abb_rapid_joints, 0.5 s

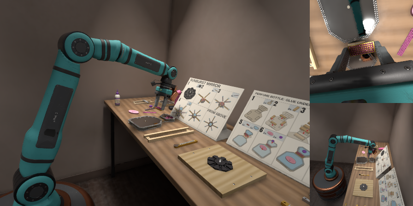R joints -2 15 91 1 88 3, 746 25 90, -26 1 -97, 3 100 0, 62. Base. Camera 68 -783 408, 60 76 -27, 79 -61 6
MoveAbsJ [-1.8,15.3,91.1,1.0,88.3,3.1], vmax, fine, tool0;
g_MoveTo 62.0;
Set_base [0.0,0.0,0.0];

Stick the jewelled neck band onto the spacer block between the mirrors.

MoveAbsJ [-0.2,15.8,92.6,0.7,86.4,2.0], vmax, fine, tool0;
g_MoveTo 52.1;
Set_base [0.0,0.1,0.0];
